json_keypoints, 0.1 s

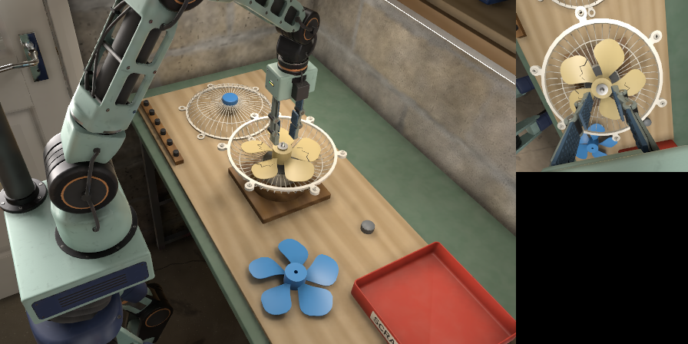R 496 97 196, 0 0 -100, 100 0 0, 40. Base. Camera 7 -619 913, 36 61 -70, 88 -47 5
{"arm": {"points": [496.2, 97.1, 316.1, 466.1, 97.3, 196.1, 526.3, 97.6, 196.1]}, "base": [0.0, 0.0, 0.000]}

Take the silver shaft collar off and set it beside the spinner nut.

{"arm": {"points": [496.6, 97.3, 312.2, 466.4, 97.7, 192.2, 526.7, 98.0, 192.2]}, "base": [-0.1, -0.2, 0.000]}
